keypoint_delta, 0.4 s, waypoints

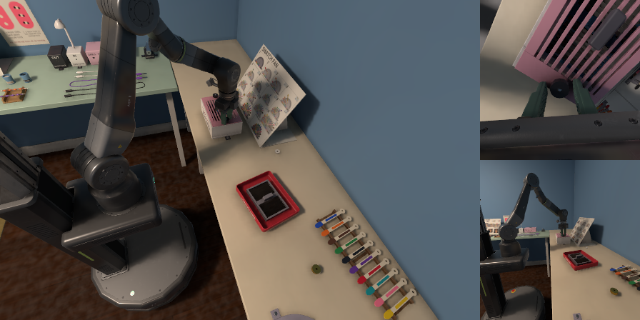R -14 654 749, 0 100 0, 50 0 86, 37. Base. Camera 749, 5 78 62, 100 -7 0

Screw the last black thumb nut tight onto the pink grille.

R500499500550500496450501504 B500501500
